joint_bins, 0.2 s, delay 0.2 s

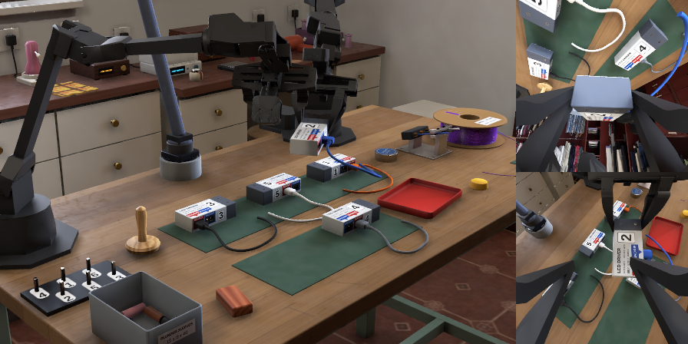R joints 35 23 62 41 90 96, 378 -79 253, -33 58 -75, 86 52 2, 66. L joints 51 12 90 11 44 -20, 372 41 186, 26 -53 -81, 91 42 2, 55. Camera 1223 -1093 606, -62 70 -35, 75 67 0

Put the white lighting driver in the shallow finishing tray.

124 121 136 129 130 125 252 100 127 141 162 131 67 173
